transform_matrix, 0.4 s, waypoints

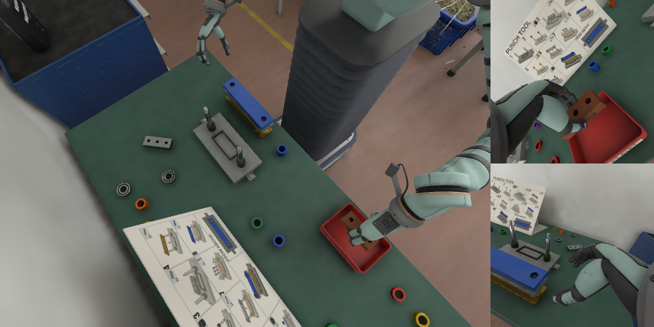R 430 -175 965, 8 56 -82, 100 -1 9, 59, tips 12 3 105, 20 75 105, 6 75 105. L 457 453 934, -1 0 -100, -100 -1 1, 28, tips 13 -19 105, 20 -59 105, 6 -59 105. Base. Camera 693 358 1560, -18 -31 -93, -80 60 -5
right matrix: -0.045 0.996 0.080 0.430 0.825 -0.008 0.564 -0.175 0.563 0.091 -0.822 0.965; gripper: 0.059; thumb: 0.012 0.003 0.105; index: 0.020 0.075 0.105; middle: 0.006 0.075 0.105
left matrix: 0.009 -1.000 -0.011 0.457 -1.000 -0.009 -0.002 0.453 0.002 0.011 -1.000 0.934; gripper: 0.028; thumb: 0.013 -0.019 0.105; index: 0.020 -0.059 0.105; middle: 0.006 -0.059 0.105
base: 0.000 0.000 0.000

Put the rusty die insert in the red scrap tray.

right matrix: -0.045 0.996 0.080 0.430 0.825 -0.008 0.565 -0.175 0.563 0.091 -0.821 0.965; thumb: 0.013 0.003 0.105; index: 0.020 0.076 0.105
left matrix: 0.017 -1.000 -0.003 0.452 -1.000 -0.017 0.001 0.472 -0.001 0.003 -1.000 0.908; gripper: 0.013; thumb: 0.017 -0.053 0.090; index: 0.018 -0.039 0.099; middle: 0.005 -0.041 0.098
